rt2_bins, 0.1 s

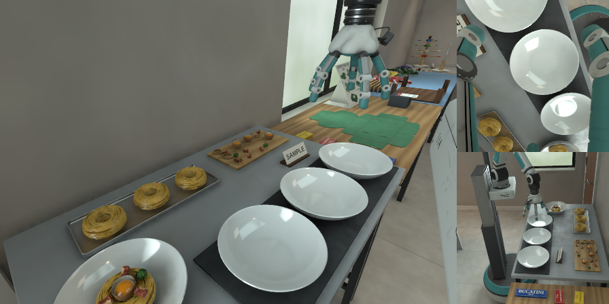R 321 -366 303, 0 0 -100, 0 100 0, 158, tips 0 -90 147, 85 -28 147, 53 73 147, -53 73 147, -85 -28 147. Base. Camera 223 284 456, 51 -73 -46, -83 -56 -3

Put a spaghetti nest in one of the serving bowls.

0 141 134 121 128 128 132 9 128 131 128 125 129 128 126 126 128 130 126 128 131 129 128 128 128 128
